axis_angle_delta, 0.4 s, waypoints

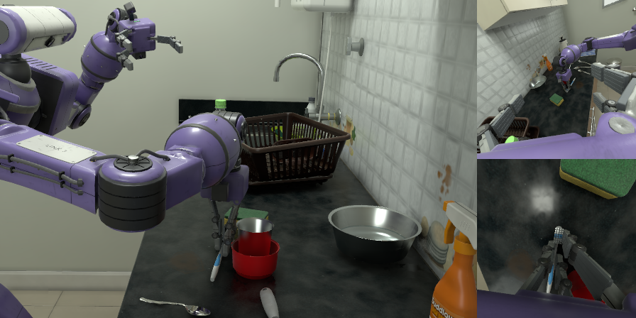R 573 -71 21, 0 0 -100, 98 -21 0, 8. L 396 279 385, 48 -83 -27, -88 -46 -12, 128. Camera 548 -1109 505, 5 96 -28, 100 -4 3

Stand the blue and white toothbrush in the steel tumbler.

right position: 0.6 -0.4 5.2; rotation: 0.77 -0.29 -0.56 9.5; gripper: 0.0
